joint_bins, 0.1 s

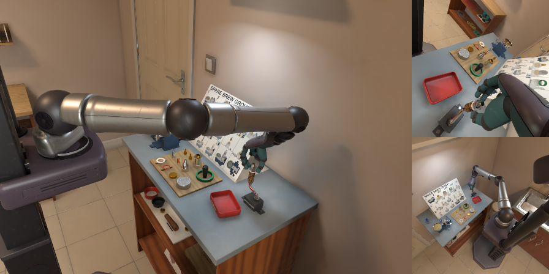R joints 49 84 69 41 -40 96 -116, 591 -231 153, 1 -6 -100, -26 96 -6, 27, tips 15 26 124, 24 68 125, 6 68 125, -10 40 66, -21 40 59. Torso joints 832. Base. Camera -29 -757 713, 53 69 -49, 81 -58 6

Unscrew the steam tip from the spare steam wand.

141 123 127 151 128 96 168 71 128 128 128 128 128 128 128 128 128 128 128 128 128 128 128 128 128 128 128
